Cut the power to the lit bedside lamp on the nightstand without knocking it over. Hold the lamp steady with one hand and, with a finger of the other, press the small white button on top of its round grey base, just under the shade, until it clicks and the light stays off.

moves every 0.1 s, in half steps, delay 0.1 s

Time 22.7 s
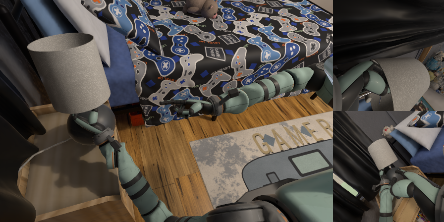C552 R513609328441502419420511559000t522570573i522620582m505534554e630597367 L444601342506435575598517507005t511469604i518450605m503453604e511664265

L485502521506496500500
L486504520
L487504521503498500500
L489502520503498500500
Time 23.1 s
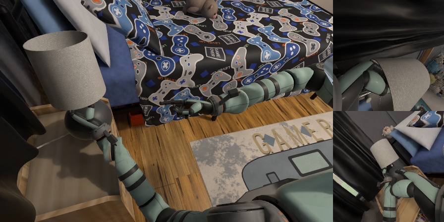C552 R513609328441502419420511559000t522570573i522620582m505534554e630597367 L440603347504432573598516510005t511469604i518450605m503453604e509663270

L493502518503498500500
L494502517503498500500
L494500517503498500500
L496500516503498500500
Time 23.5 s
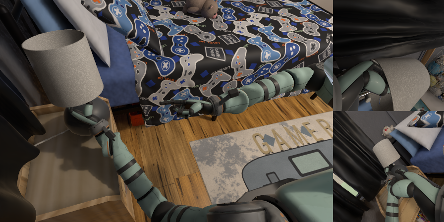C552 R513609328441502419420511559000t522570573i522620582m505534554e630597367 L437605351503429571598516512005t511469604i518450605m503453604e507661274

L497502511
L499500510500498500500
L499498510501498501500
L501496507
